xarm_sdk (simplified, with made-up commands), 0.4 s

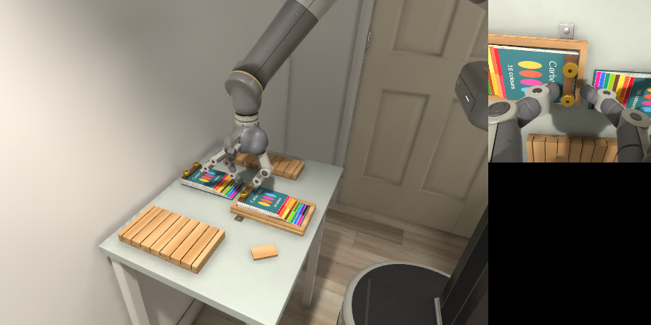R 636 194 88, 0 0 -100, 100 -7 0, 25, tips 0 -25 176, 30 125 157, 0 23 178, -30 125 157. Base. Camera 369 869 599, 32 -79 -53, -93 -37 -1
arm.set_servo_cartesian([636.4, 194.0, 88.5, 179.9, 0.1, 86.0])
arm.set_gripper_position(142)
arm.move_thumb(0.0, -25.3, 176.2)
arm.move_index(30.3, 124.5, 156.9)
arm.move_middle(0.0, 23.4, 178.4)
arm.move_ring(-30.3, 124.8, 156.8)
base.move(0.0, 0.0, 0.0)

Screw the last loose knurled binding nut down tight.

arm.set_servo_cartesian([637.9, 208.2, 88.0, 180.0, 0.1, 134.9])
arm.set_gripper_position(141)
arm.move_thumb(0.0, -24.6, 175.8)
arm.move_index(30.3, 124.8, 157.4)
arm.move_middle(0.0, 23.4, 178.5)
arm.move_ring(-30.3, 125.0, 157.2)
